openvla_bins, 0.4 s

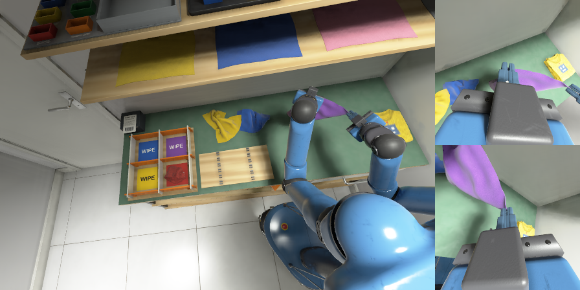R 523 -116 776, 9 -54 84, 58 -66 -48, 2. L 378 -209 810, 46 -46 76, 87 42 -27, 3. Base. Camera 1044, -11 -38 -92

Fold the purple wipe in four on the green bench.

128 128 128 128 128 128 6 128 128 128 128 128 128 2 128 128 128
